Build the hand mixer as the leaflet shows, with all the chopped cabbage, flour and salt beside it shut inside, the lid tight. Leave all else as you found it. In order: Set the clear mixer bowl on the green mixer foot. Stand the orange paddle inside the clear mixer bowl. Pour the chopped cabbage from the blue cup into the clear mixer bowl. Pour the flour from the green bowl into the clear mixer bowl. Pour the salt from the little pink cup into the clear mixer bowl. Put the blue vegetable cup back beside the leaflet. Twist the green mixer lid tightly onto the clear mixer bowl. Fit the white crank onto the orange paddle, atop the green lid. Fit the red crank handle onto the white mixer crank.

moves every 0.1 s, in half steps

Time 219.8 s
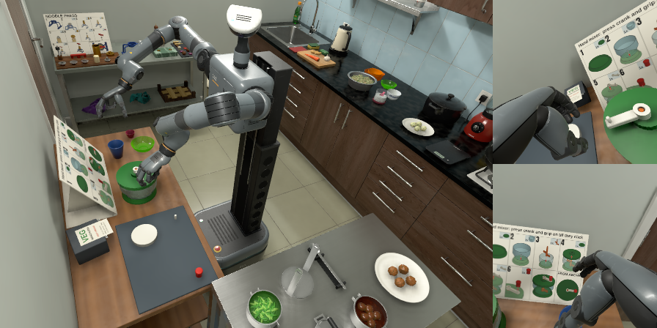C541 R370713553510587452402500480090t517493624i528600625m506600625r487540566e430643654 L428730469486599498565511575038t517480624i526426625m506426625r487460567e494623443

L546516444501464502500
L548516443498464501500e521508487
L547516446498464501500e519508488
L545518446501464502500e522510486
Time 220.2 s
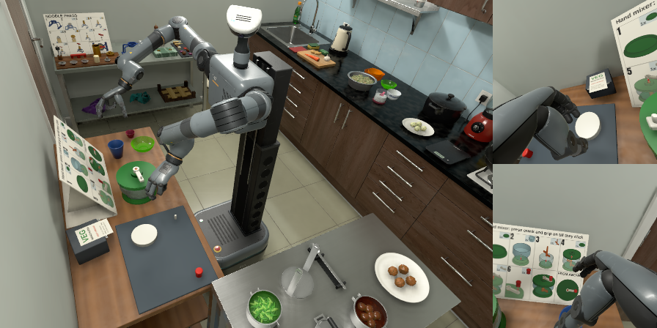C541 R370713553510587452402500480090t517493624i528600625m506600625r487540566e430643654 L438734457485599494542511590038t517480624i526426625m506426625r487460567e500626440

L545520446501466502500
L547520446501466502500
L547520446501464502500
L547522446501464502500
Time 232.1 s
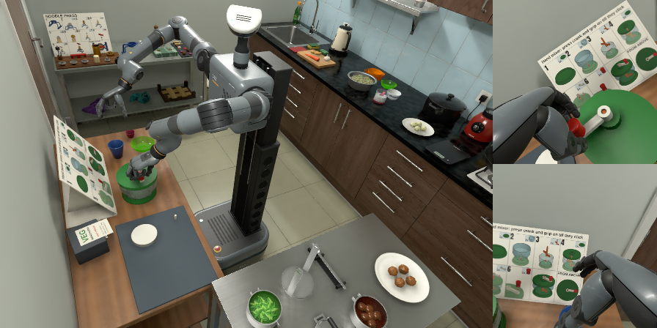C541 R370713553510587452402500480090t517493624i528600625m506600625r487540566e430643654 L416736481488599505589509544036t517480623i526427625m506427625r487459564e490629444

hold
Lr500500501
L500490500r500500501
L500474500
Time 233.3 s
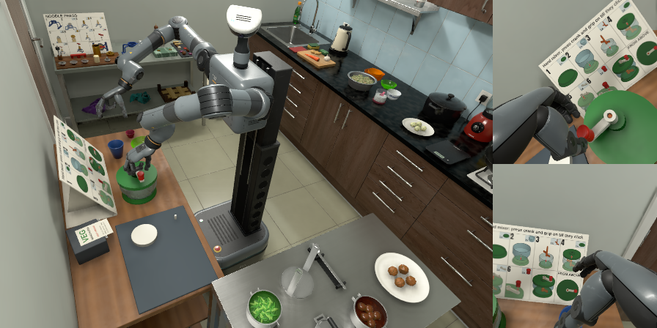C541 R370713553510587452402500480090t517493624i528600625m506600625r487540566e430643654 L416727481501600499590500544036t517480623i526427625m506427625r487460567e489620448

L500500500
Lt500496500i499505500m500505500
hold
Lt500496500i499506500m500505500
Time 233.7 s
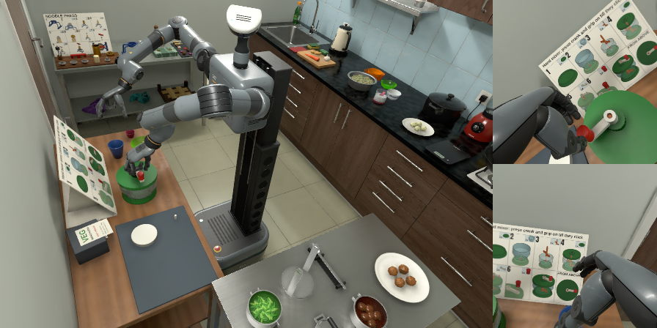C541 R370713553510587452402500480090t517493624i528600625m506600625r487540566e430643654 L415727481501600499590500544029t517476623i526431625m506431625r487460567e489620448

Lt500496500i499506500m500505500
Li499506500m500505500
Lt500497500i499506500m500505500
Lt500497500i499506500m500505500
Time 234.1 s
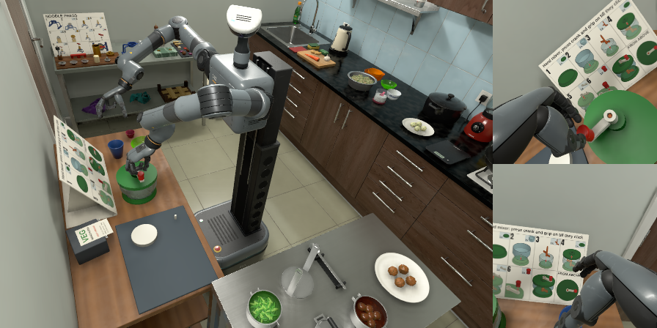C541 R370713553510587452402500480090t517493624i528600625m506600625r487540566e430643654 L415727481501600499590500544019t517473623i525438625m506437625r487460567e489620448

Lt500496500i499506500m500505500
Lt500496500i499506500m500505500
Lt500496500i499507500m500505500
Lt500496500i499506499m500505500
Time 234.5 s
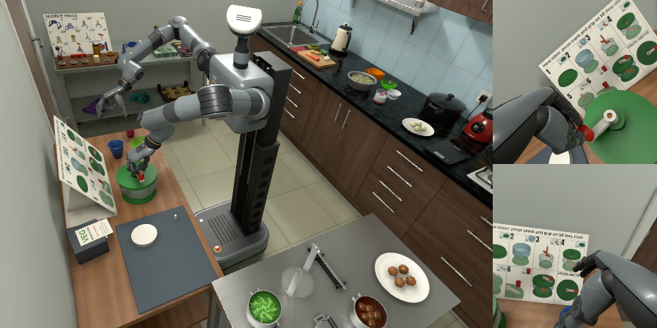C541 R370713553510587452402500480090t517493624i528600625m506600625r487540566e430643654 L415727481501600499590500544007t517468623i524446625m506443625r487460567e489620448

Lt500496500m500505500
Lt500496500m500505500
Lt500496500
Lt500496500
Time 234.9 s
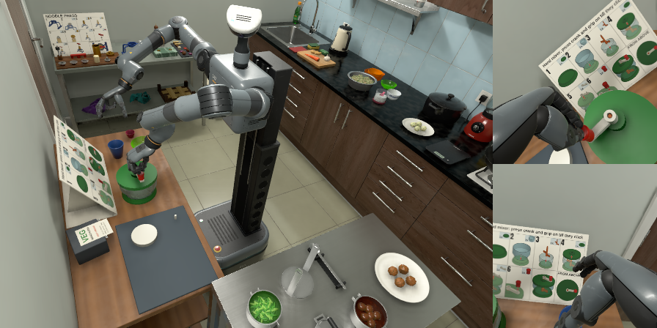C541 R370713553510587452402500480090t517493624i528600625m506600625r487540566e430643654 L415727481501600499590500544000t517464623i524449624m506448625r487460567e489620448

Lt500495500
Lt500495500
Lt500498500m500501500
Lt501487495i499507497m500507496r500500499
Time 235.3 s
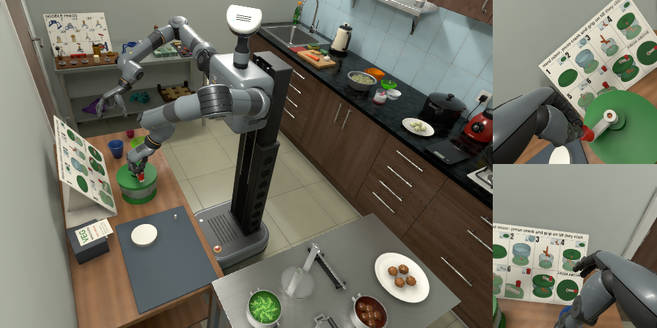C541 R370713553510587452402500480090t517493624i528600625m506600625r487540566e430643654 L415727481501600499590500544000t517460624i524448625m506449625r487460567e489620448

Lt504470485i499516493m500514491r500500497
Lt505465480i498520490m500516489
Lt504474486i499516493m500511493r500500497
L502506499t503483492i499511496m500506497r500500497
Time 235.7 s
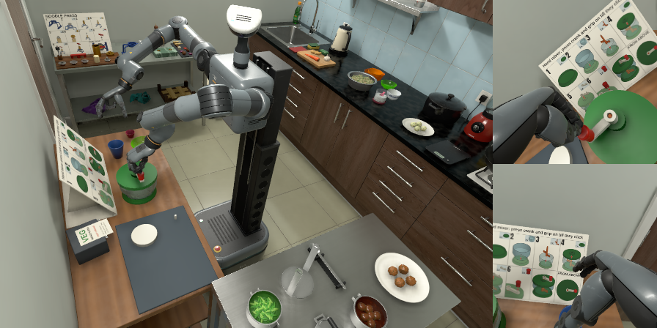C541 R370713553510587452402500480090t517493624i528600625m506600625r487540566e430643654 L415727481501600499590500544000t516456622i524448625m506453622r487460563e489620448

L502516499t502491496i499507497m500502499r500500497
L500522500501500502500t500499499i500503499m500499501r500500497
L497524503t500502500i500501500m500497502r500500497
L499532507t501492496i500504498m500502499r500499498
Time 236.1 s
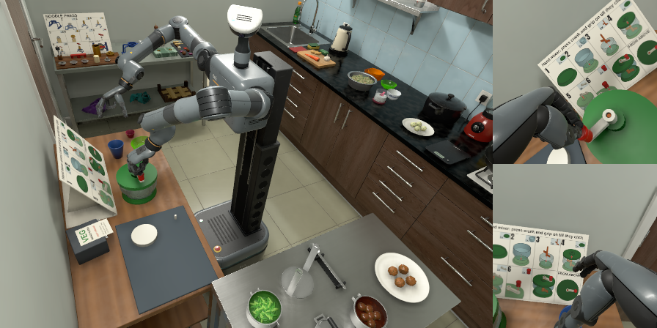C541 R371712553510587452402500480090t517493624i528600625m506600625r487540566e430643654 L415730481499600499590502544000t516459622i524450624m506451624r487460559e487622448

L498540510t504473486i499513493m500511493
L496544512t508457472i498522487m500519486
L498544510t510456469i498524486m500520485r500499499
Lt510458471m500520486
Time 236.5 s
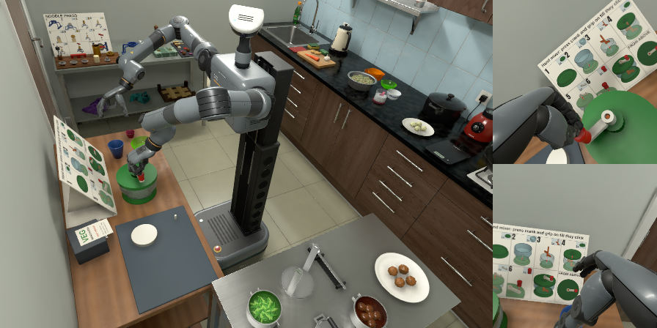C541 R371712553510587452402500480090t517493624i528600625m506600625r487540566e429643654 L414730481498600498589503545000t515456621i524453623m506452622r487458558e486623449

R491504499 L500542506r500499498
Lt510458471
hold
hold
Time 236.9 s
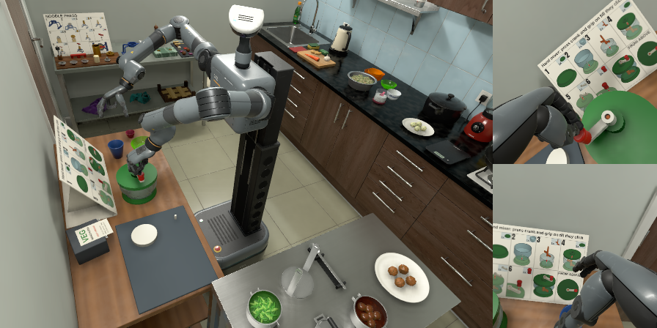C541 R371712553510587452402500480090t517493624i528600625m506600625r487540566e430643654 L414730481498600498590503544000t514455620i524453622m506452623r486457557e486623449

R490504498
hold
hold
hold
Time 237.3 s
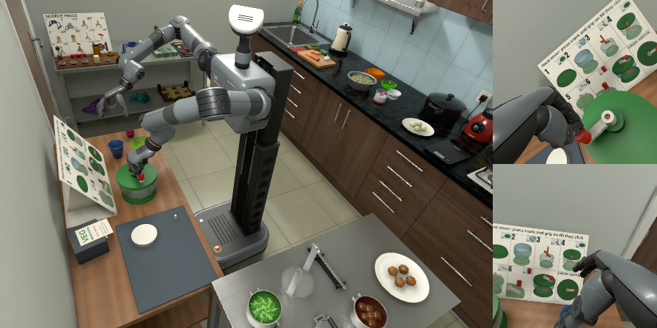C541 R371712553510587452402500480090t517493624i528600625m506600625r487540566e430643654 L414730481498600498590503544000t514455621i524453622m506452623r486457557e486623449

hold
hold
hold
hold
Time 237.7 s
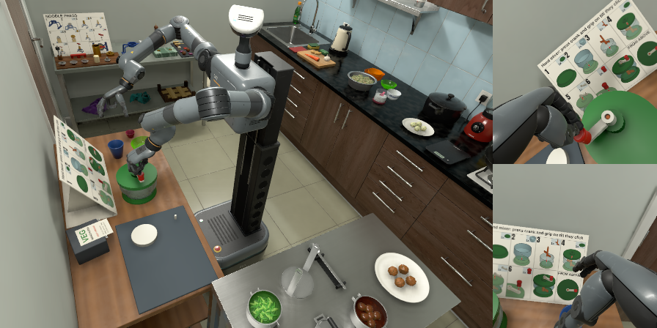C541 R371712553510587452402500480090t517493624i528600625m506600625r487540566e430643654 L414730481498600498590503544000t514455621i524453622m506452623r486457557e486623449

hold
hold
hold
hold
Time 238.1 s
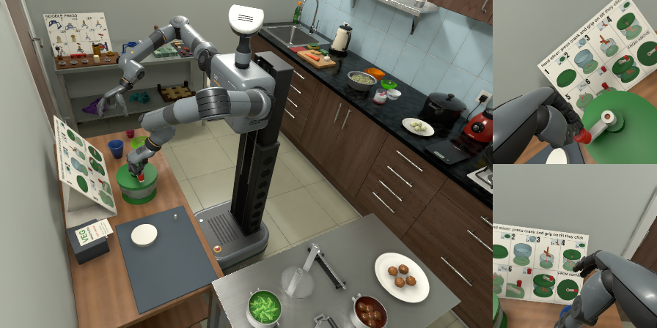C541 R371712553510587452402500480090t517493624i528600625m506600625r487540566e430643654 L414730481498600498590503544000t514455620i524453622m506452623r486457557e486623449

hold
hold
hold
hold
